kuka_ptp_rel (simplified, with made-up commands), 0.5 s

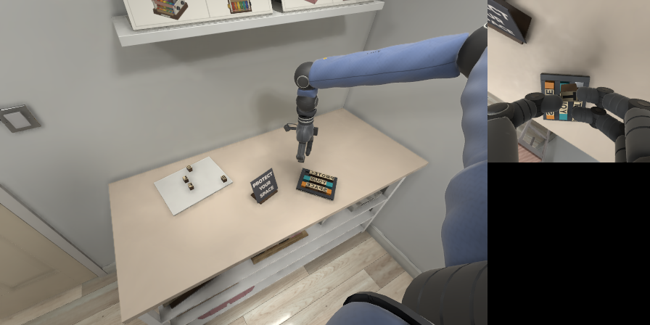R joints 104 55 -123 95 -75 5 171, 727 -515 140, -10 -9 -99, 74 -67 -1, 15, tips 0 -20 158, 15 20 160, -15 15 159. Torso joints 791. Camera 134 -35 809, 67 -23 -70, -32 -95 0

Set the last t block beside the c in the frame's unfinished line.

PTP_REL {A1 -6.47, A2 1.78, A3 1.06, A4 -5.08, A5 4.09, A6 -1.75, A7 1.00}
GRIP(0.3)
